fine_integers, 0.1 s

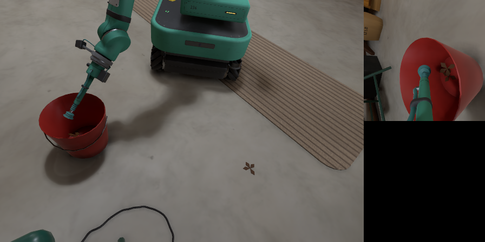R 732 -423 150, 66 -41 -63, -70 -3 -71, 40. Camera 1112 -60 685, -62 3 -78, -9 99 10
73177,-42341,14989,-17151,19899,-11986,4000

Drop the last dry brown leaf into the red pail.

73173,-42341,15019,-17143,19888,-11997,4000
